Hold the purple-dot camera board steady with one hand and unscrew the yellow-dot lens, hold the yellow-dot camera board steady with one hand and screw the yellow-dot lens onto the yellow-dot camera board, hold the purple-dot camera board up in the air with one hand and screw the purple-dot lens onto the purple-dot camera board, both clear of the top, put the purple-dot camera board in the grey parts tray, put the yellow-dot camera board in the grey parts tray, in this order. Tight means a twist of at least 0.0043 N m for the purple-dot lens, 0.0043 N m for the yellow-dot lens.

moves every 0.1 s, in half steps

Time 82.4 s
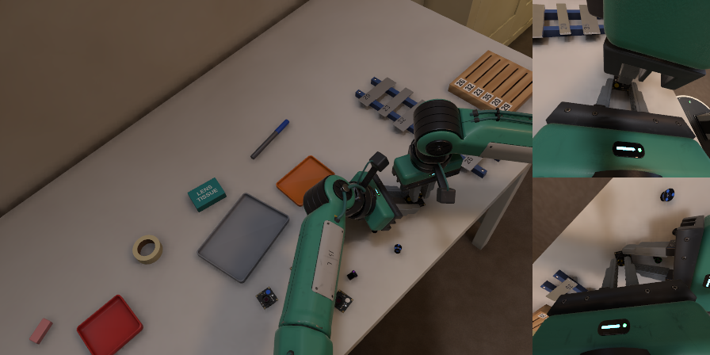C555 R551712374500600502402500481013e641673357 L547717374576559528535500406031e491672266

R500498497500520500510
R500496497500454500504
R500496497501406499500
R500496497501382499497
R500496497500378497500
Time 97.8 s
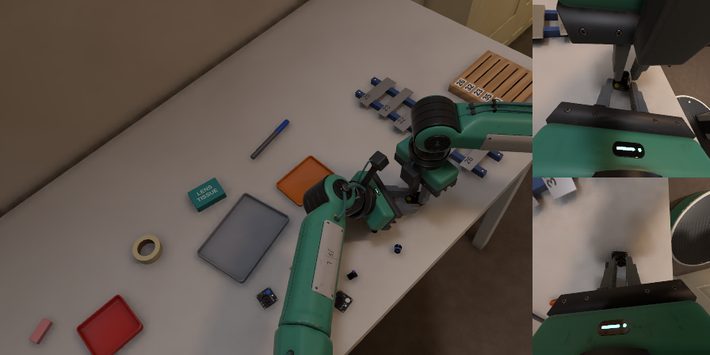C555 R550711374500600500563500422018e642664359 L547716374576559528534499406031e491672267

R501496499500386500500
R500498497500386500500e496484504
R499498499500386500500
R499498499500386500500
R500498497500386500500
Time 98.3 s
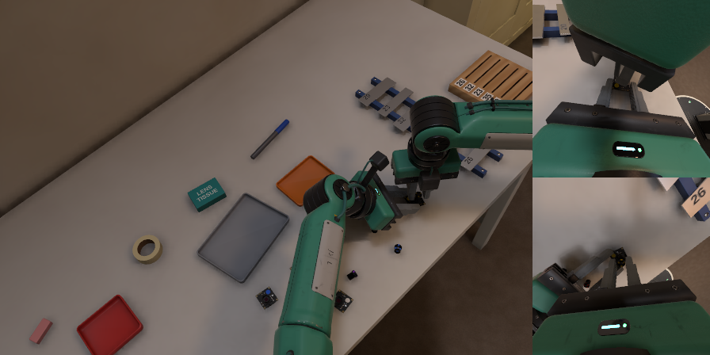C555 R550712375501600500599499514018e642661360 L547716374576559528534499406031e491672267

R501500496500410500497
R500498497500454500496
hold
R500496497500500500497
hold
hold
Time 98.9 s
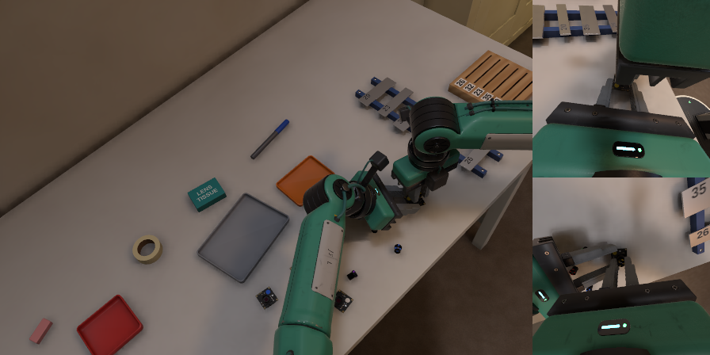C555 R550712374501600501590499544013e642660361 L547716374576559528534499406031e491672267

R500498497501526501496
R500498497501574501509e499504499
R500498497501610501500
R501498499500620500500
R500498497500622500500
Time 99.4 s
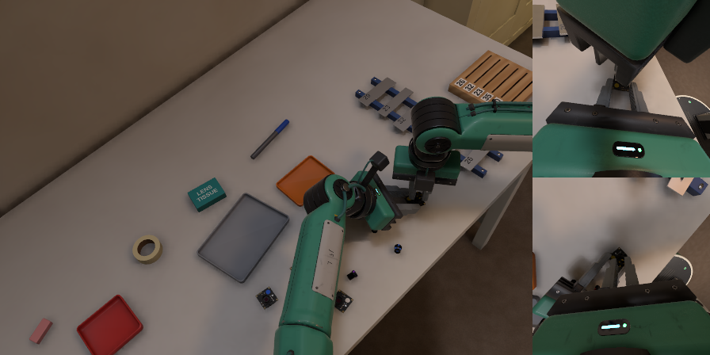C555 R550712374500600500595500468013e642662360 L547716374576559528534499406031e491672267

R500496497501622499500
R500496497503624500500e494512498
R500496497503624500500
R501496499501624501500
R500498497500622500500e493516496
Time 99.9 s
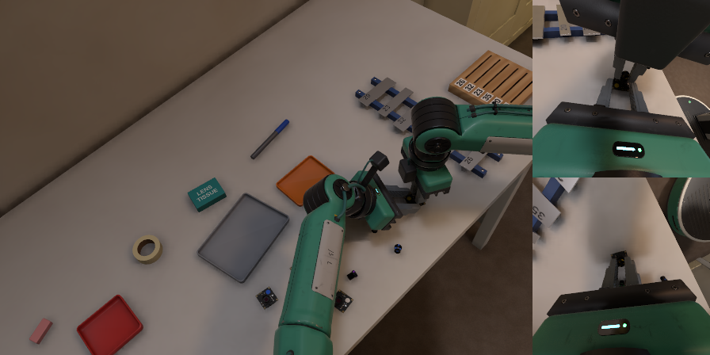C555 R550712374500600501512501401013e642666359 L547716374576559528534500406031e491672267

R500498497500622500500
R500496497500622500500
R500496497501622501500
R501498499503624500500e493514496
R500498497501624499500
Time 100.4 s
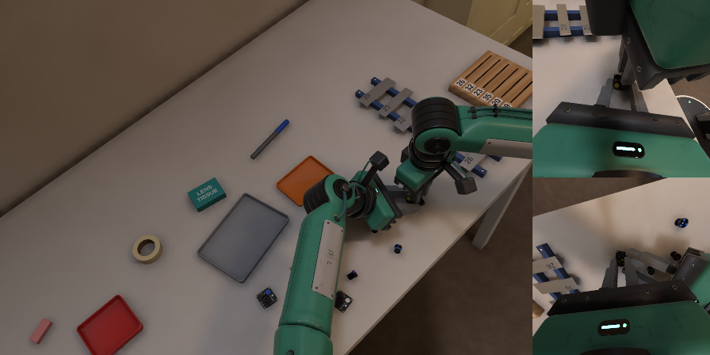C555 R550712374501600501416501445013e641670358 L547716374576559528534500406031e491672267

R500498497500622500500
R500498497501596501500
R501496499501550501500
R501496499500486500510
R500496497500428500504e500482506
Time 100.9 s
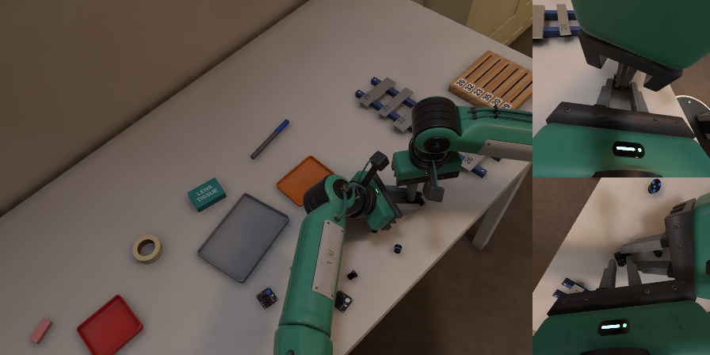C555 R550712374501600501401501483023e640673357 L547716374576559528534500406031e491672267

R500496497500390500500
R500496497499378499500
R500496497499376499500
R500498497499378499500
R500496497500378500500
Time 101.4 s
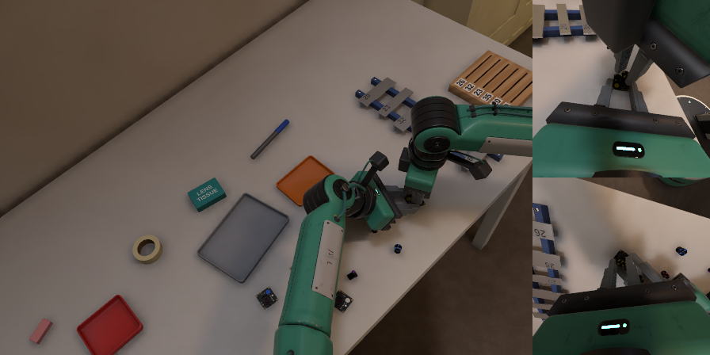C555 R550711374501600501470501405017e641668358 L547716374576559528534499406031e491672267

R500496497500376500500e500480506
R500498497499376499500
R500498497499378499500
R500498497497378500500
R500498497499378501500
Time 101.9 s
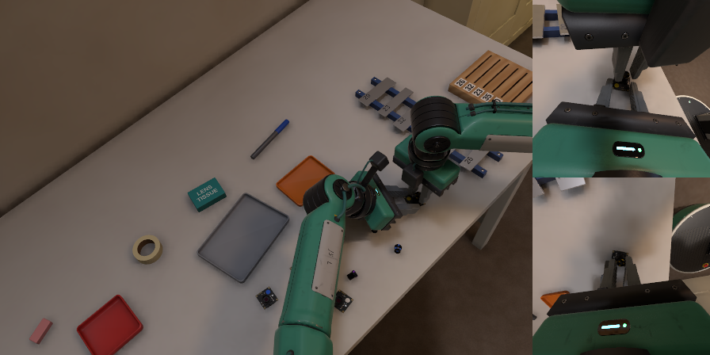C555 R550711374501600500572500431017e642664360 L547716374576559528534499406031e491672267

R500498497500376500500e499484504
R500500497500376500500
R499498499500376500500
R500498497499378499500
R500498497499406499500
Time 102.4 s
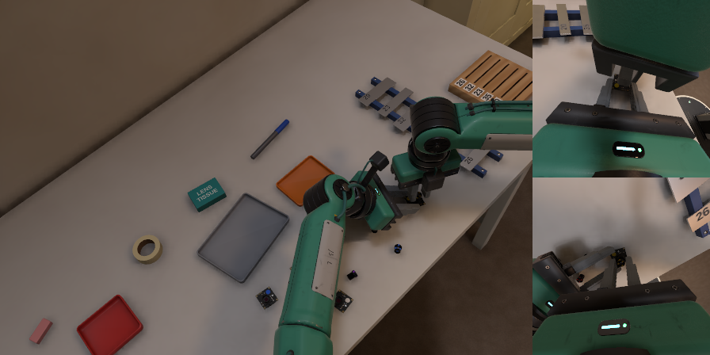C555 R550712374501600501595499532017e642661360 L547716374576559528534499406031e491672267

R500498497500450500500
R500498497501512501497e500500500
R500498497501574501496
R500498497500610500500
R500496497500622500497e494512498
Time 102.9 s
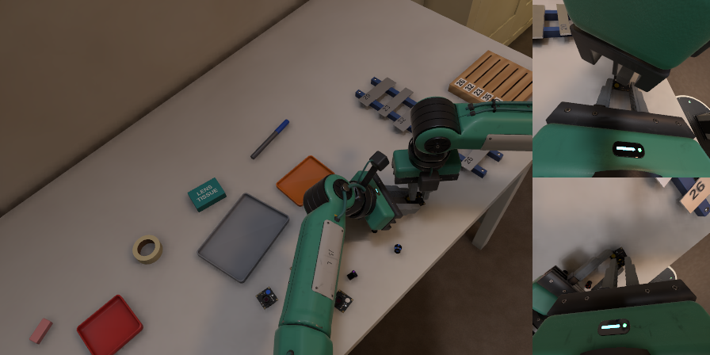C555 R550712374501600500599499489014e642662360 L547716374576559528534499406031e491672267

R501498499503622500500
R501498499503622500500
R500498497500622500496
R500498497500622500509e494510498
R500496497503624500500
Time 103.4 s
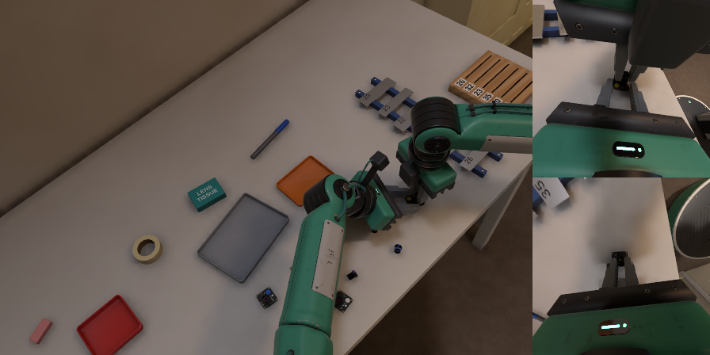C555 R550712374501600501534500406013e642665359 L547716374576559528534499406031e491672267

R501496499503622500500
R500498497500622500500
R500498497500624500500
R500498497503624500500e493514496
R500498497503622500500
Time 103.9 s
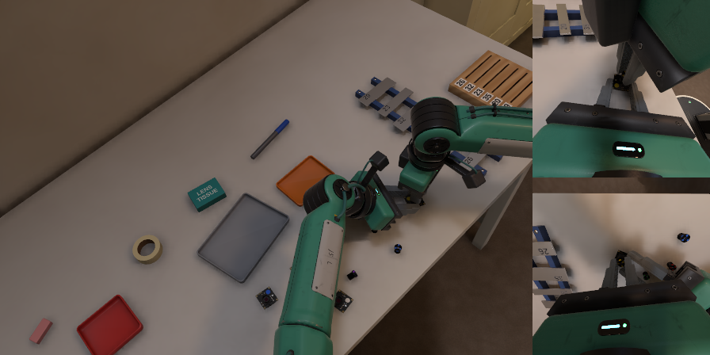C555 R550712374501600501439501421013e641669358 L547716374576559528534499406031e491672267

R500496497501624501500
R500498497501624501500
R500498497500596500500
R500498497500548500500
hold
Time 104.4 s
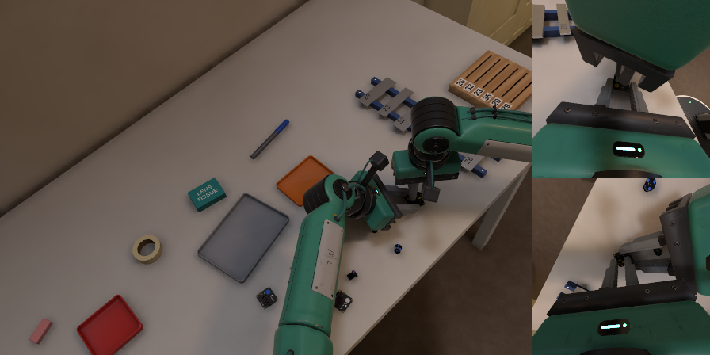C555 R550712374501600501400501497013e640673357 L547716374576559528534499406031e491672267

hold
hold
R501496499500450500510e500486506
R500496500500400500504
R500494497500380500497
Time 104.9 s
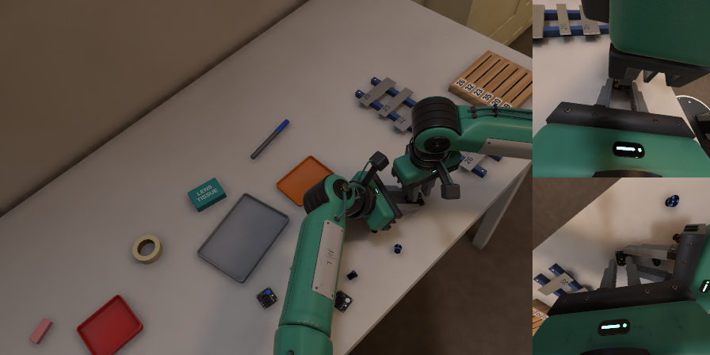C555 R551712375501600501412501453017e641671358 L547716374576559528534499406031e491672267

R498496496497378500500
R498496496499378499500
R501498493499376499497e500480506
R502498494499376499500
R503496497499378499500
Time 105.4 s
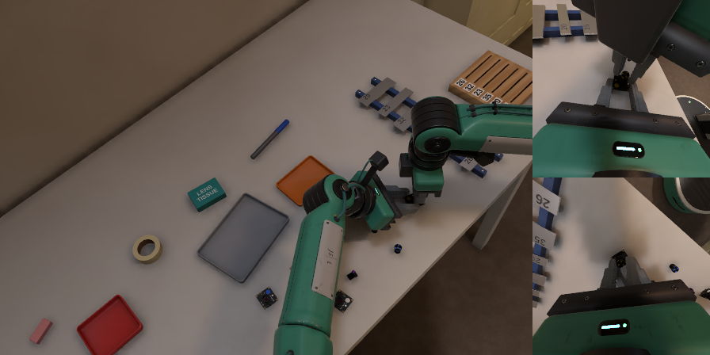C555 R550712374501600501503501400018e642666359 L547716374576559528534500406031e491672267

R500498497499378499500
R499498499499378501500
R500498497499378501500e499484504
R500496497500378500500
R500498497500378500500
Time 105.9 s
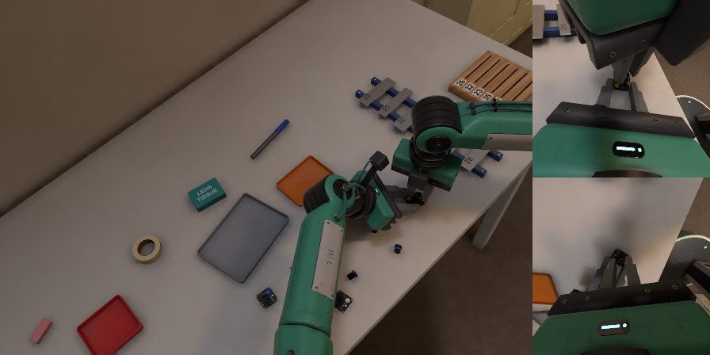C555 R550711374500600501591500458018e642662360 L547716374576559528534500406031e491672267

R500500497499378499500
R501498499500378500500
R500498497500386500500e497486503
R500498497500428500500
R500498497500480500497
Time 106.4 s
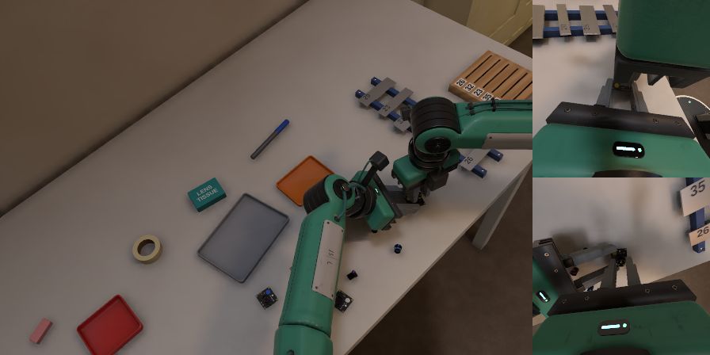C555 R550712374501600501590499543015e642660361 L547716374576559528534500406031e491672267

R500498497500544500496
R500498497500594500500
R500498497501620501497
R500498497503624500500e494514498
R500498497501622499496
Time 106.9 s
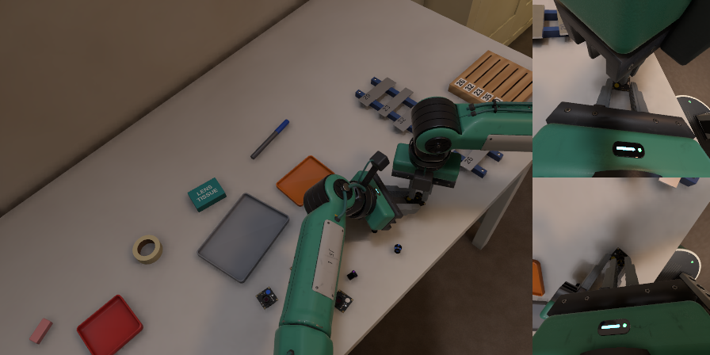C555 R550712374501600501590500457013e642662360 L547716374576559528534500406031e491672267

R500498497500622500509
R500498497501622501500e494512498
R500498497501622499500
R500496497501624499500
R500498497500624500500
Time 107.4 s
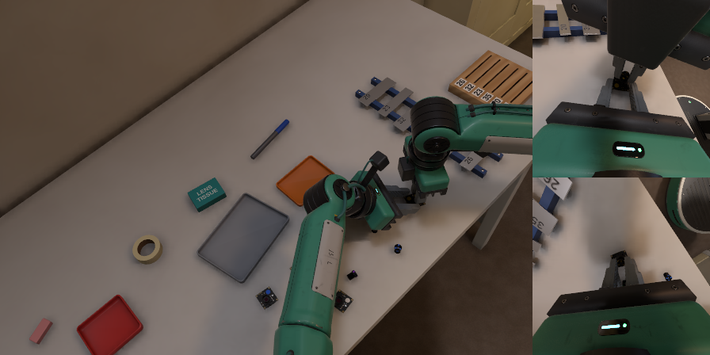C555 R550712374501600501501501400013e641666359 L547716374576559528534500406031e491672267

R500498497501624501500
R501498499501622501500e496514496
R501498499501622499500
R500498497500622500500
R500498497501624501500
